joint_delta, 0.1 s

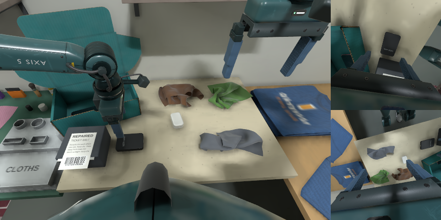R joints 129 50 -102 114 -60 97 -117, 366 -198 316, 0 0 -100, 0 100 0, 110. L joints 104 33 -112 110 -84 73 -13, 416 116 108, 1 1 -100, -100 -6 -1, 82. Torso joints 429. Base. Head -3 48. Camera 108 -4 496, 67 -4 -74, -5 -100 0

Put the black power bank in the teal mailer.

R500501500501500500500500 L473482476508463466518500
